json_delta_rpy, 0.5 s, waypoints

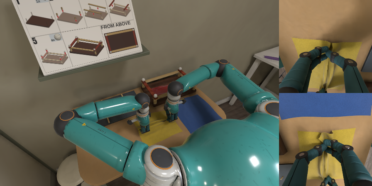R 374 -2 37, 0 0 -100, -100 -3 0, 0, tips 0 -4 142, 12 2 144, -12 4 145. L 366 167 26, -2 -1 -100, 100 3 -2, 0, tips 0 9 144, 12 0 145, -12 -1 145. Base. Camera -29 322 719, 68 -24 -69, -36 -93 -3

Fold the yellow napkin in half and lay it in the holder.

{"right": {"position": {"x": 0.1, "y": -0.2, "z": 11.7}, "thumb": {"thumb_x": 0.0, "thumb_y": 5.1, "thumb_z": -2.6}, "index": {"index_x": 0.0, "index_y": -3.1, "index_z": -2.1}, "middle": {"middle_x": 0.0, "middle_y": -5.5, "middle_z": -2.3}}, "left": {"position": {"x": -2.5, "y": -0.2, "z": 21.9}, "rotation": {"roll": 0.5, "pitch": -1.1, "yaw": -0.1}, "thumb": {"thumb_x": 0.0, "thumb_y": -9.4, "thumb_z": -4.3}, "index": {"index_x": 0.0, "index_y": 6.1, "index_z": -3.1}, "middle": {"middle_x": 0.0, "middle_y": 7.1, "middle_z": -3.8}}, "base": {"forward": -0.1, "left": 0.0, "turn_left": 0.0}}
